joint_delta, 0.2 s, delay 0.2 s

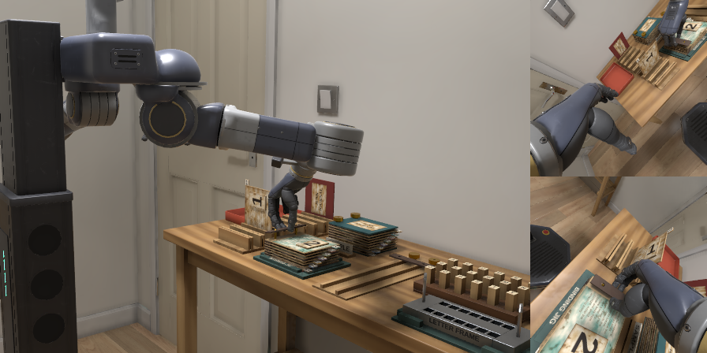R joints 35 80 -94 87 101 -66 -49, 458 -69 70, 2 -15 -99, -11 98 -15, 18, tips 15 29 124, 23 62 125, 6 61 125, -10 41 59, -22 42 51. L joints 88 79 -46 131 98 -103 27, 307 276 259, -12 0 -99, -96 24 12, 96, tips 15 12 123, 21 -106 124, 4 -106 125, -13 -107 122, -28 -104 102. Torso joints 568. Base. Camera -396 -1170 443, 57 80 -18, 81 -58 2

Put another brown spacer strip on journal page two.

R511480499497500508480485t501512497i499494498m500494498r500500500l501499501 B500500500
